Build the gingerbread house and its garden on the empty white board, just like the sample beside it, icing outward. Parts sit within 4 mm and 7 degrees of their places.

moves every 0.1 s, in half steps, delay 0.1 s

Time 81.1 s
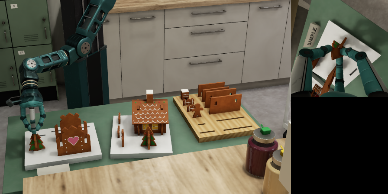C529 R380733607502597474475526593019t500470652i509505653m489506652e418678688

R500514502i490496494m510497495
R500524502i490496494m510497495
R500530500i490496494m510497495
R500530500i490496495m509498496
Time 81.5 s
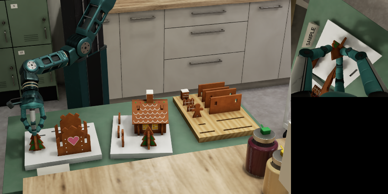C529 R380736607502597474475525593019t500470652i509505653m489506652e418678688

R500526500t500506498i490496495m509498495
R500516500t500503499i494498497m506499497
R500508500t500501500i499500500m501500500
Rt500499500i501500500m499500500
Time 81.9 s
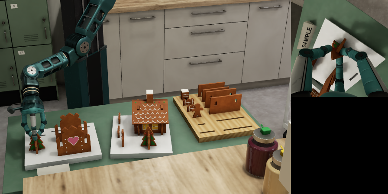C529 R380741607502597474475525593019t500470652i509505653m489506652e417677687

Rt500498500i501501500m499501500
Rt500498500i502501500m498501500
Rt500497500m498501500
Rt500493500i509505499m491505500
Rt500488500i518510499m483510500
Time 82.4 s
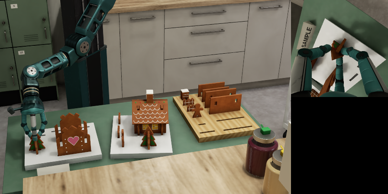C529 R380741607502597474475526593026t500466653i512507653m486508652e417677687

Ri519511500m483510500
Rt500496500i514508500m488507500
Rt500501500
Rt500504500
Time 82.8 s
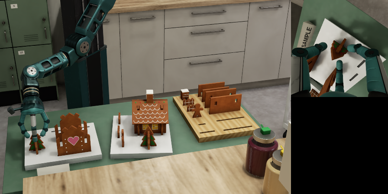C529 R380741607502597474475526593059t500456653i530517653m470518652e417677687

Rt500504500
Rt500505500
Rt500504500
hold
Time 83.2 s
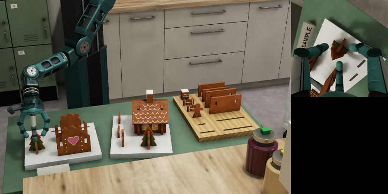C529 R380741607502597474475526593058t500462653i532518652m468518652e417677687

hold
hold
R501486504t500505500i496498500m504498500
R499472506t500510500i491495500m509495500
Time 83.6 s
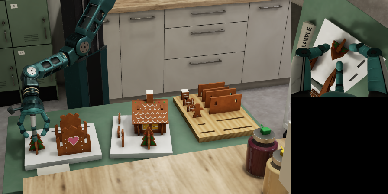C529 R380741607502597474475526593055t500464653i531518652m469518652e418677688

R498456511t500512500i490494500m510494500
R498448513t500511500i490494500m510494500
R507440515504496499500t500504499i496497499m505497499
R521438516510490500500t500502500i499499500m501499500
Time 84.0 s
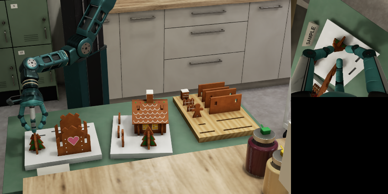C529 R381730610502597475474525593030t500477652i520512652m480512652e419679690

R556440516516484499500t500502499i499499499m502499499
R588448514520478498500t500505499i494497498m506497498
R615458516522474496500t500501500i499500500m501500500
R627466515522472496500t500502499i497498499m503498499
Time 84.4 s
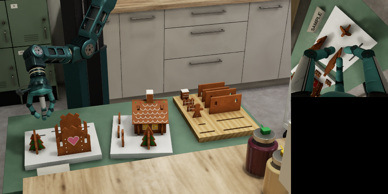C529 R396719614506599487461514591023t500480652i517510651m483510651e424681688

R632472519522472496500t500499501i501501501m499501501
R633476518522472496500t500501500i498499500m502499500
R633480518520472496500t500504499i495497498m505497498
R633480518518472497500t500499501i501500501m499501501
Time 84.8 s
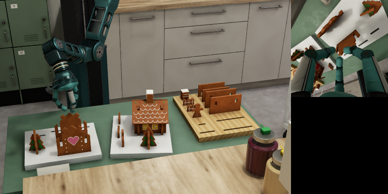C529 R423714618508600503444502583021t500481652i516509651m484509651e434683686

R634480520516472499500t500498501
R635482524514472499500
R633482526512472500500
R631482529510472500500
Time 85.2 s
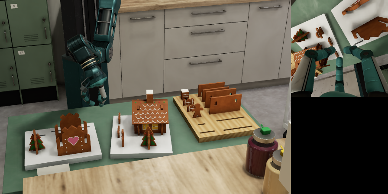C529 R451710623506599514429494570025t500479653i518510652m482510652e446684684

R629482529509472502500
R630484531506472501500
R630486535506474501500
R631486537504474501500
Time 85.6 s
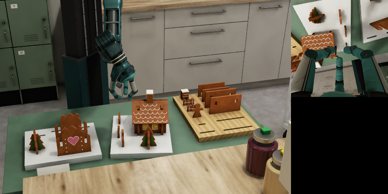C529 R477707630501598520417490554026t500479653i518511652m482511653e459685683

R630488541502476502500
R628492544500476500500
R627498548500478500500
R625504552500480502500
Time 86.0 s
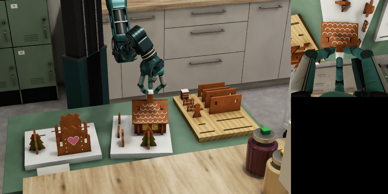C529 R500706637496598520409488541026t500479653i518511652m482511653e468684684

R622514555500484502500
R618524558498486502500
R615534562497488505500
R612542565495490505500
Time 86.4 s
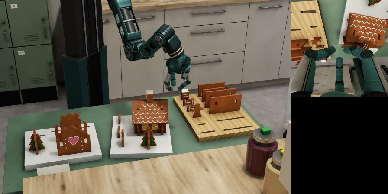C529 R528710650490598519405485529026t500479653i518511652m482511653e484684691

R606554566493494507500
R597564565489496508500
R582574560484496511500
R567578553480496514500
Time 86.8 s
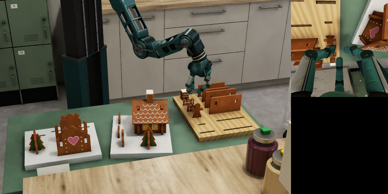C529 R548723663482598511406480526026t500479653i518511652m482511653e493684701

R541568535478498514500
R519552517482500511500
R505528505489500506500
R500510500
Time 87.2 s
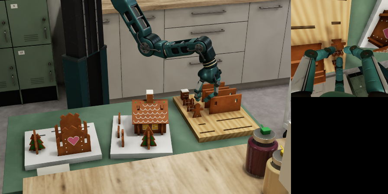C529 R553734668473596500407475528026t500479653i518511652m482511653e496685706

hold
hold
R500506498
R498516498
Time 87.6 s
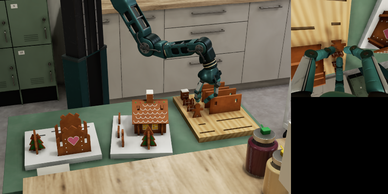C529 R553734668474597499407475528026t500479653i518511652m482511653e496685707

R493528497
R491536498
R489540498
R489538498t500503500i498499500m503499500
